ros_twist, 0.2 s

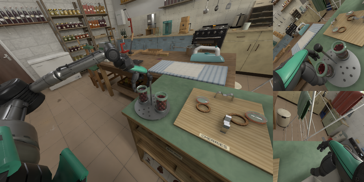R 663 -339 188, -1 -1 -100, 68 -74 0, 70, tips 15 4 124, 24 89 125, 6 89 125, -10 40 66, -21 39 60. L 524 272 119, 0 1 -100, -90 44 0, 70, tips 15 -4 124, 24 -89 125, 6 -89 125, -10 -41 64, -22 -40 58. Base. Camera 191 51 381, 64 50 -58, 53 -84 -14

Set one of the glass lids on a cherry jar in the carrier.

right_twist: {linear: {x: 0.000, y: 0.000, z: 0.000}, angular: {x: 0.00, y: 0.00, z: 0.00}}
right_gripper: {position: 0.070}
right_thumb: {thumb_x: 0.000, thumb_y: 0.000, thumb_z: 0.000}
right_index: {index_x: 0.000, index_y: 0.000, index_z: 0.000}
right_middle: {middle_x: 0.000, middle_y: 0.000, middle_z: 0.000}
right_ring: {ring_x: 0.000, ring_y: 0.000, ring_z: 0.000}
right_little: {little_x: 0.000, little_y: 0.000, little_z: 0.000}
left_twist: {linear: {x: -0.007, y: -0.072, z: 0.205}, angular: {x: -0.01, y: 0.00, z: 0.13}}
left_gripper: {position: 0.070}
left_thumb: {thumb_x: 0.000, thumb_y: 0.000, thumb_z: 0.000}
left_index: {index_x: 0.000, index_y: 0.000, index_z: 0.000}
left_middle: {middle_x: 0.000, middle_y: 0.000, middle_z: 0.000}
left_ring: {ring_x: 0.000, ring_y: 0.000, ring_z: 0.000}
left_little: {little_x: 0.000, little_y: 0.000, little_z: 0.000}
cmd_vel: {linear: {x: 0.000, y: 0.000}, angular: {z: 0.00}}
